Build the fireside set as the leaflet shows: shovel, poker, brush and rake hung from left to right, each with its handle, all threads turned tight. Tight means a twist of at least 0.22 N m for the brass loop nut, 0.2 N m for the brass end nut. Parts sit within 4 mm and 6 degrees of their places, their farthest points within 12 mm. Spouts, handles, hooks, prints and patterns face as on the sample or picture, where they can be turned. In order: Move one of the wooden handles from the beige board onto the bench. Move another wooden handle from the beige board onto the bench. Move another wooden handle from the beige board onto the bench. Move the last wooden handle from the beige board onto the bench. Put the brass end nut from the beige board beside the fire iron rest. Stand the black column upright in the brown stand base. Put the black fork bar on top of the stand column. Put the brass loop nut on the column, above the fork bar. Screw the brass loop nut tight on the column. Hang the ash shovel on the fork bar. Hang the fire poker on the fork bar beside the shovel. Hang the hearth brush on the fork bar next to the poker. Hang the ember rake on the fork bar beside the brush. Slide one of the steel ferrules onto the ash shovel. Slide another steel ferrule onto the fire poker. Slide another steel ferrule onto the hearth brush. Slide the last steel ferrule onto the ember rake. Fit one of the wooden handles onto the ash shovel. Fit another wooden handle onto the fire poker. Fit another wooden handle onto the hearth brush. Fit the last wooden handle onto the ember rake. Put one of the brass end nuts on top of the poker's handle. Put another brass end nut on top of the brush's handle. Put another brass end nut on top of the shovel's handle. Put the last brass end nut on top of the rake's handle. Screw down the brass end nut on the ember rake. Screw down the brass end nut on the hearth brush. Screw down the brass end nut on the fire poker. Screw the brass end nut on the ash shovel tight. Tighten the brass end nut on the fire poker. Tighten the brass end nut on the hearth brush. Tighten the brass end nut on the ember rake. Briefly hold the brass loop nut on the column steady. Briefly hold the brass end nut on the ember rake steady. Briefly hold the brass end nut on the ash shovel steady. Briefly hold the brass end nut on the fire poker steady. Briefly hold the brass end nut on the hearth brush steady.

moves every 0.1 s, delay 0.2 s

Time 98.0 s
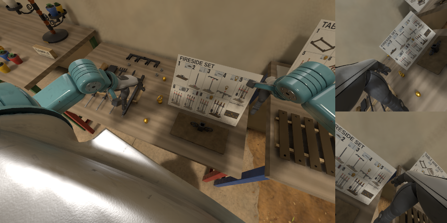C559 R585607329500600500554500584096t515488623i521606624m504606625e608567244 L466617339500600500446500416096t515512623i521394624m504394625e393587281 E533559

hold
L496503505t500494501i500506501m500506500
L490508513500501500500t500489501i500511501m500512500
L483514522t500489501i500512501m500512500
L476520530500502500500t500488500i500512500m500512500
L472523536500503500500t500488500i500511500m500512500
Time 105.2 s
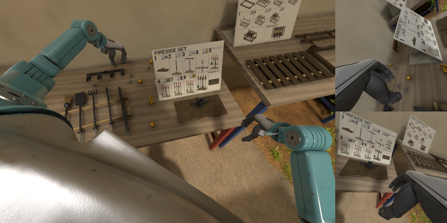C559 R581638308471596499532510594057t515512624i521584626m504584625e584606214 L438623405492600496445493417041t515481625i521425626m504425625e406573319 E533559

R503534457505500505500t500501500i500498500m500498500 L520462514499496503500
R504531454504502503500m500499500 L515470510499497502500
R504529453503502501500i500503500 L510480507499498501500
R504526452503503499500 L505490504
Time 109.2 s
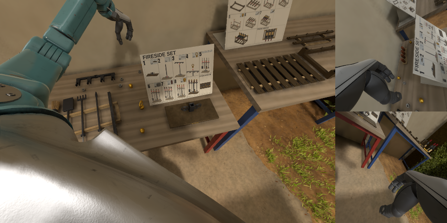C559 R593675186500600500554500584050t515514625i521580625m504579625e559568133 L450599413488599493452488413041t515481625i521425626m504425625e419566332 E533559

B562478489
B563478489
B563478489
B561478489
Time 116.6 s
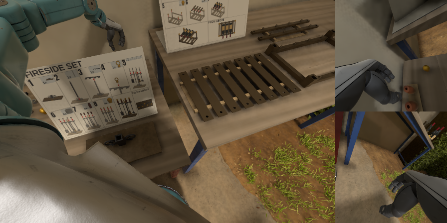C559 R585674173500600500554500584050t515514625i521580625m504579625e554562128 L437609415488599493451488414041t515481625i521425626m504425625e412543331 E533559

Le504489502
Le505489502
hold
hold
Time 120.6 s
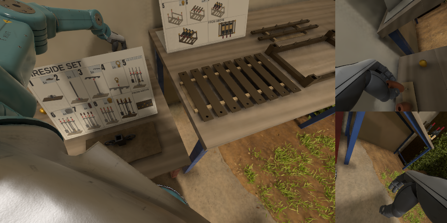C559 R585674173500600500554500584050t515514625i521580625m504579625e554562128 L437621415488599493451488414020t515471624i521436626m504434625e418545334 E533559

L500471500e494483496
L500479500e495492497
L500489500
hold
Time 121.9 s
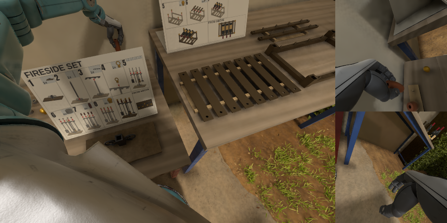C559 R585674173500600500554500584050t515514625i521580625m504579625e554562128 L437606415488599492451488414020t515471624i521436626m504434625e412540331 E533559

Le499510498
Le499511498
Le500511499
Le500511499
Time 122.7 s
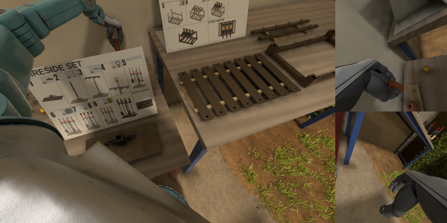C559 R585674173500600500554500584050t515514625i521580625m504579625e554562128 L437606415488599492451487414020t515471624i521436626m504434625e411549330 E533559

Le503513499
Le504512499
Lm501507497e505513499
Le506513499
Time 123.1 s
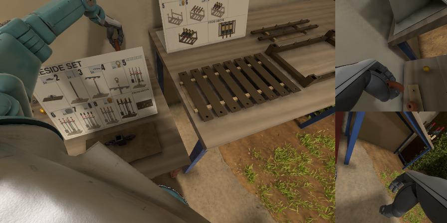C559 R585674173500600500554500584050t515514625i521580625m504579625e554562128 L437606415488599492451487414020t515471624i521436626m504434625e412554330 E533559

hold
hold
hold
hold
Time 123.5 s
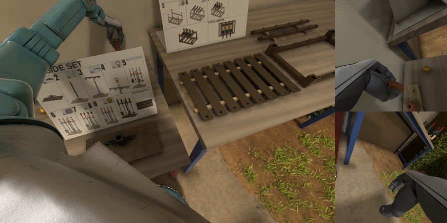C559 R585674173500600500554500584050t515514625i521580625m504579625e554562128 L437606415488599492451487414020t515471624i521436626m505435625e414559329 E533559

Le504506500
Le507511500
Le508513500
Le509512500
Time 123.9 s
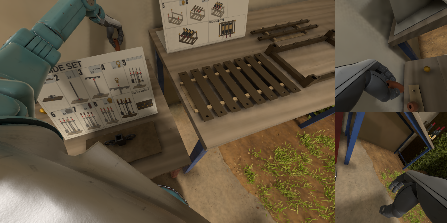C559 R585674173500600500554500584050t515514625i521580625m504579625e554562128 L437606415488599493451488414020t515471624i521437626m505435625e415560329 E533559

Le510511500
Le511511500
L500500500500500501500e510509500
Le506505500
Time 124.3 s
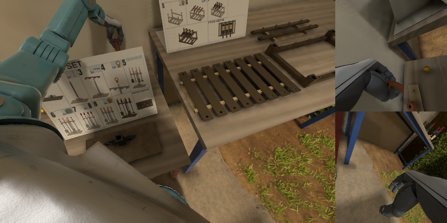C559 R585674173500600500554500584050t515514625i521580625m504579625e554562128 L437606415488599492451488414020t515471624i521437626m505435625e419565329 E533559

L500500500
hold
hold
hold
L493498491
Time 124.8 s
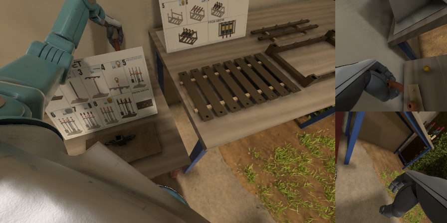C559 R585674173500600500554500584050t515514625i521580625m504579625e554562128 L437606415487599493451487414020t515471624i521436626m505435625e421567329 E533559

L485497481500498500500
L475495470501497500500
L470493463501496499500
L466492459500496499500
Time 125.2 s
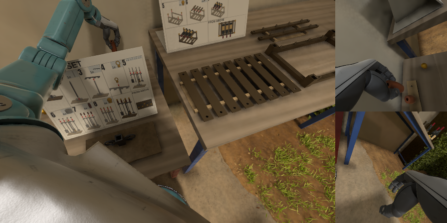C559 R585674173500600500554500584050t515514625i521580625m504579625e554562128 L433605410488599493452488413020t515471624i521436626m505435625e416569326 E533559

L465493458500496500500e462504462
L463495459500496500500t503483495e472509462
L460497461500496500500e480513463
L456499464500496500500e486515465
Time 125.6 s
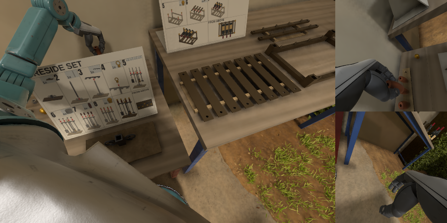C559 R585674173500600500554500584050t515514625i521580625m504579625e554562128 L419602393488599494457489410020t515471624i521436626m505435625e398572311 E533559

L454501466499496500500
L453503468499496500500
L452504469500496501500
L452505470500497501500
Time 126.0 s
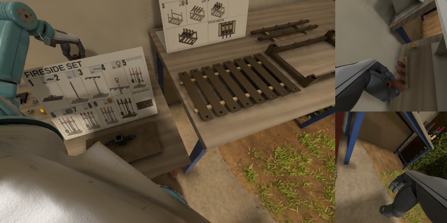C559 R585674173500600500554500584050t515514625i521580625m504579625e554562128 L400602378489599494462490408020t516471624i521436626m505435625e391578296 E533559

L452506470500497500500
L453506470500496500500
L454506468500496500500
L458508464499496501500
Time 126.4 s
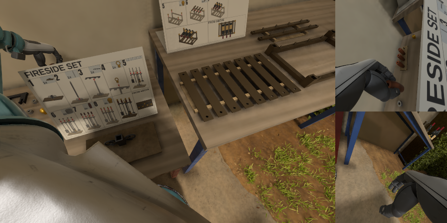C559 R585674173500600500554500584050t515514625i521580625m504579625e554562128 L380604365489599494466491406020t516471624i521436626m505435625e389582284 E533559

L464511460500496501500
L472514456500496501500
L479517453500496500500
L487520451500496500500
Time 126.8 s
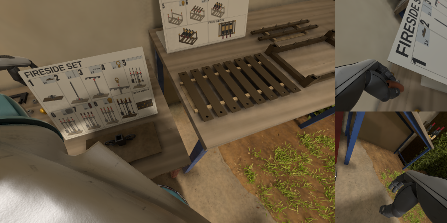C559 R585674173500600500554500584050t515514625i521580625m504579625e554562128 L364608349489599494472491404020t516471624i521436626m505435625e388584274 E533559

L493521450500495500500
L496522454500496500500
L497525461500497500500
L499529475500498500500
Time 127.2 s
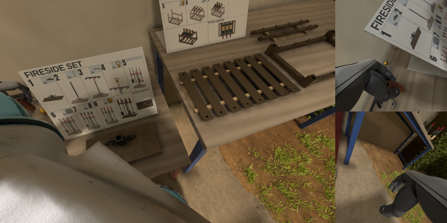C559 R585674173500600500554500584050t515514625i521580625m504579625e554562128 L359616328489599494478492403020t516471624i521436626m505435625e393590257 E533559

L500531487
L500529496
L500523499e509508502
L500513500
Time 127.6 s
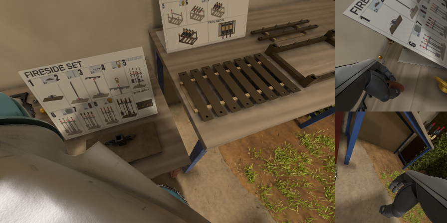C559 R585674173500600500554500584050t515514625i521580625m504579625e554562128 L358628319490599494481492402020t516471624i521436626m505435625e400595248 E533559

Lt501483495m500506498
hold
hold
hold
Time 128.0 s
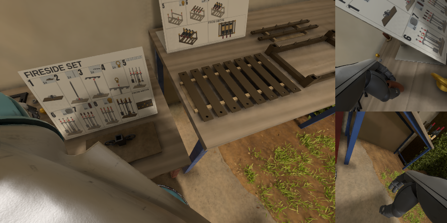C559 R585674173500600500554500584050t515514625i521580625m504579625e554562128 L358633319490599494481492402020t516471624i521436626m504435625e403597248 E533559

L501505501
L501510501
L501510500
L500507500
L500504500
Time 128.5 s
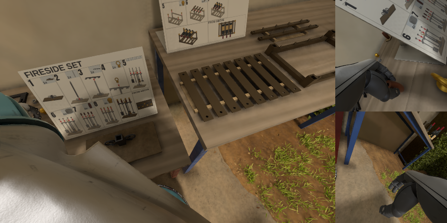C559 R585674173500600500554500584050t515514625i521580625m504579625e554562128 L358635319490599494481492402020t516471624i521436626m504435625e403597249 E533559

Lt501487496i500510497m500505498
Lt500496499i500503499m500502499
Lt500501500i500499500m500499500
Lt500501500i499498500m500498500
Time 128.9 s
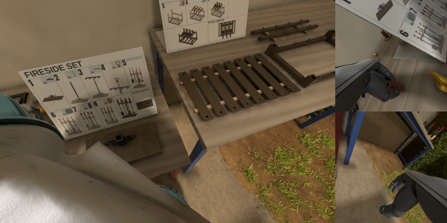C559 R585674173500600500554500584050t515514625i521580625m504579625e554562128 L358637319489599494481492402020t516471624i521436626m504435625e404598249 E533559

Lt500501500i500498500m500498500
Lt500502500i500498500m500498500
Lt500505500i500493500m500495500
Lt500508500i500491500m500493500
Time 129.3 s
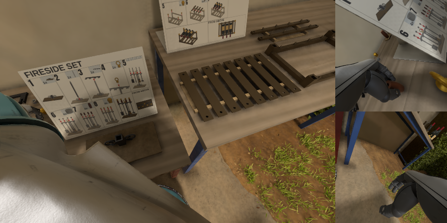C559 R585674173500600500554500584050t515514625i521580625m504579625e554562128 L358637319489599494481492402025t515473624i521434626m504433625e404598249 E533559

Li500493500
hold
hold
hold
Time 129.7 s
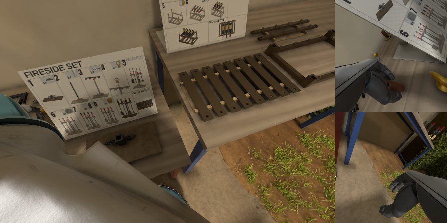C559 R585674173500600500554500584050t515514625i521580625m504579625e554562128 L358637319489599494481492402039t515480624i521426626m504426625e404598249 E533559

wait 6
L500490500
L500479500
L500469500
L500465502
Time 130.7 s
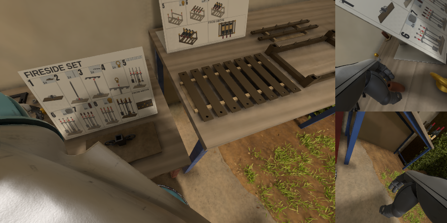C559 R585674173500600500554500584050t515514625i521580625m504579625e554562128 L358634319489599494481492402041t515481624i521425626m504425625e403597248 E533559

L500463511
L500463523499502499500
L500469536499503499500
L501475545499504500500
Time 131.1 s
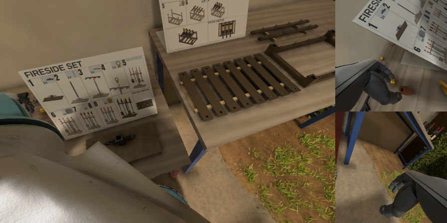C559 R585674173500600500554500584050t515514625i521580625m504579625e554562128 L358619322489599494480492402041t515481624i521425626m504425625e398593249 E533559

L504479548499504500500
L509481548499504500500e488486541
L517485546500504500500
L525488544500504500500
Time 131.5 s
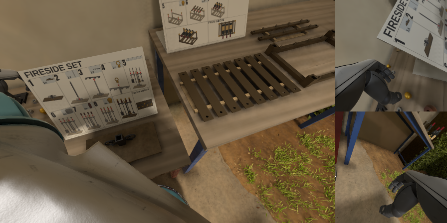C559 R585674173500600500554500584050t515514625i521580625m504579625e554562128 L360609341490599492475490404041t515481624i521425626m504425625e389586264 E533559

L532492539500504500500
L538495535499504500500
L542498533499503500500
L543498532500503499500
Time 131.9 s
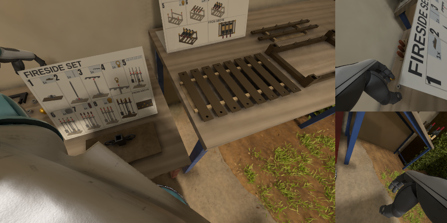C559 R585674173500600500554500584050t515514625i521580625m504579625e554562128 L371604358489599492469489406041t515481624i521425626m504425625e387581278 E533559

L542499531500503499500
L542499531500504499500
L542500532500504500500
L541501533500503500500
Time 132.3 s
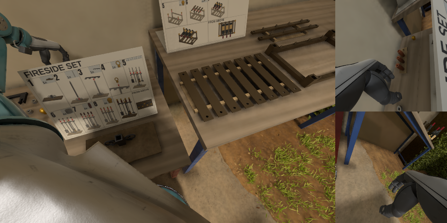C559 R585674173500600500554500584050t515514625i521580625m504579625e554562128 L389603372489599491465488407041t515481624i521425626m504425625e389579288 E533559

L540503535500503499500
L538504537500504499500
L536506538500504499500
L534508539500504499500
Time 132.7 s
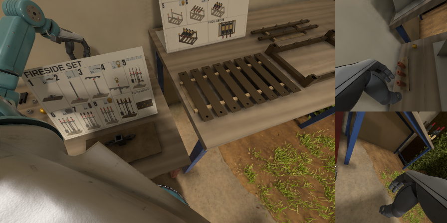C559 R585674173500600500554500584050t515514625i521580625m504579625e554562128 L406604386489599490460487409041t515481624i521425626m504425625e391574301 E533559

L531509539500504499500
L529508536500504499500
L524506528500504499500
L517504519
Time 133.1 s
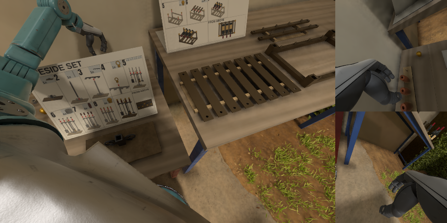C559 R585674173500600500554500584050t515514625i521580625m504579625e554562128 L420607402489599490455486412041t515481624i521425626m504425625e401568316 E533559

L509502510
hold
hold
hold
